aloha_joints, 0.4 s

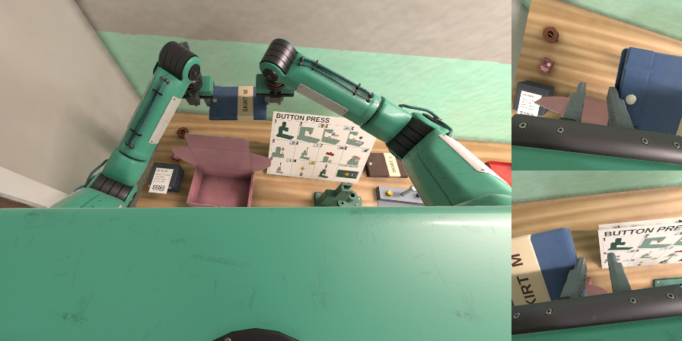R joints 56 21 -65 96 41 -96 63, 636 -63 1156, 32 -4 -95, -4 -100 2, 30. L joints 34 19 -30 104 24 -107 34, 626 175 1160, 32 1 -95, -1 -100 -1, 29. Torso joints 927. Base. Camera 120 0 1696, 43 0 -90, 0 -100 0
[0.589, 0.332, -0.531, 1.820, 0.420, -1.861, 0.586, 0.27, 0.983, 0.363, -1.134, 1.671, 0.721, -1.679, 1.108, 0.27, 0.927, 0.000, 0.000, 0.000]

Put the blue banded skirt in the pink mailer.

[0.588, 0.324, -0.530, 1.819, 0.429, -1.850, 0.584, 0.29, 0.981, 0.356, -1.132, 1.671, 0.728, -1.668, 1.106, 0.29, 0.927, -0.014, -0.005, -0.012]
